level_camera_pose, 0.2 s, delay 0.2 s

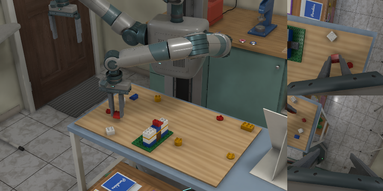R -392 739 1778, 0 100 0, -91 0 41, 128. L -145 960 1436, 0 100 0, -96 0 29, 30. Base. Camera 1009, -2 52 86, 100 3 0
R402685694500600500409500541128 L464740609500600500404500529030 B500500500

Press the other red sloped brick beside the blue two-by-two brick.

R402685695 L476724596500600500410500543018
